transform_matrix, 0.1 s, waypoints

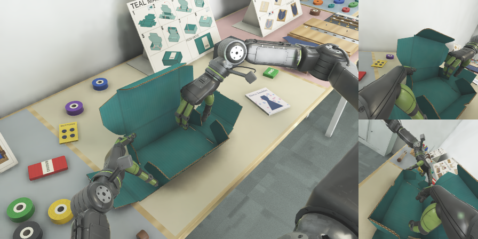R 491 -15 89, 1 14 -99, 14 98 14, 57, tips 15 11 124, 23 83 125, 7 83 125, -10 40 66, -21 39 59. L 487 171 70, -5 -82 -57, -96 20 -20, 96, tips 9 28 115, 23 -119 118, 3 -120 123, -11 -125 115, -21 -39 59. Base. Camera 26 482 669, 56 -52 -65, -67 -74 2
right matrix: -0.991 0.135 0.013 0.491 0.136 0.981 0.138 -0.015 0.006 0.138 -0.990 0.089; gripper: 0.057; thumb: 0.015 0.011 0.124; index: 0.023 0.083 0.125; middle: 0.007 0.083 0.125; ring: -0.010 0.040 0.066; little: -0.021 0.039 0.059
left matrix: -0.280 -0.959 -0.053 0.487 -0.531 0.200 -0.823 0.171 0.800 -0.202 -0.565 0.070; gripper: 0.096; thumb: 0.009 0.028 0.115; index: 0.023 -0.119 0.118; middle: 0.003 -0.120 0.123; ring: -0.011 -0.125 0.115; little: -0.021 -0.039 0.059
base: 0.000 0.000 0.000

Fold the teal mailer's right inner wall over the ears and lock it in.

right matrix: -0.991 0.134 0.008 0.491 0.134 0.981 0.137 -0.014 0.010 0.137 -0.991 0.088; ring: -0.010 0.041 0.065; little: -0.022 0.039 0.060
left matrix: -0.255 -0.964 -0.080 0.485 -0.534 0.210 -0.819 0.169 0.806 -0.166 -0.568 0.063; thumb: 0.009 0.030 0.114; index: 0.023 -0.120 0.118; middle: -0.007 -0.120 0.122; ring: -0.008 -0.121 0.116
base: 0.001 0.000 0.000
